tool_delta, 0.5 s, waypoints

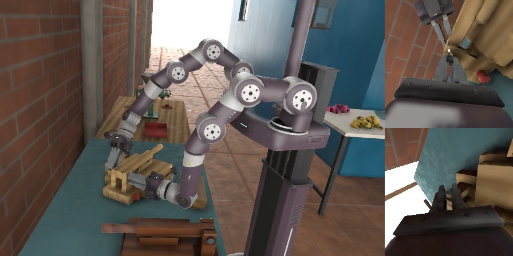R -261 572 998, -21 71 -67, 27 70 66, 17. L -165 582 939, -92 0 39, 10 97 22, 15. Base. Camera 683, 4 35 94, 99 -10 0

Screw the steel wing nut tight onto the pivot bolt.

R500500500500500500483 L505492500500500628496 B500500500
